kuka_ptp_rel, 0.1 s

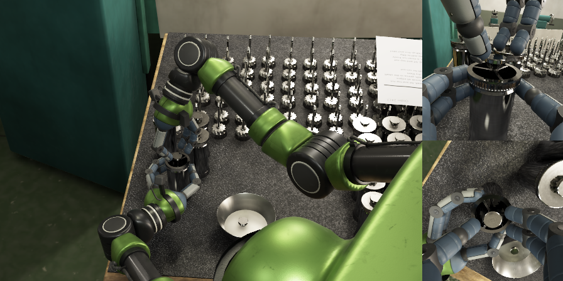R joints -5 47 63 41 -104 105, 712 -102 147, 0 -1 -100, 3 -100 1, 28, tips 0 -23 145, 12 22 147, -12 22 147. L joints -11 31 46 91 -80 -13, 708 -97 98, 63 -78 -1, -78 -63 0, 45, tips 0 31 145, 12 -32 146, -12 -30 146. Torso joints 580. Camera -161 511 1157, 57 -46 -68, -64 -77 -1

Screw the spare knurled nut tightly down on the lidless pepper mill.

R: PTP_REL {A1 -0.03, A2 0.05, A3 -1.01, A4 -0.12, A5 0.29, A6 -1.04}
R: GRIP(27.1)
L: GRIP(30.0)
